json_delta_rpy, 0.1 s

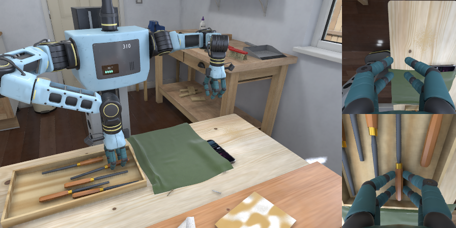R 382 -149 21, 0 0 -100, -99 11 0, 11, tips 19 -13 131, 19 14 131, -19 14 131, -19 -14 131. L 336 343 152, 0 0 -100, 99 -17 0, 22, tips 19 19 131, 19 -19 131, -19 -19 131, -19 19 131. Base. Camera 1027 -365 561, -73 50 -47, 56 83 1

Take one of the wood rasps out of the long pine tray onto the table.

{"right": {"position": {"x": 0.0, "y": -0.2, "z": 3.7}, "grip": 0.00}}
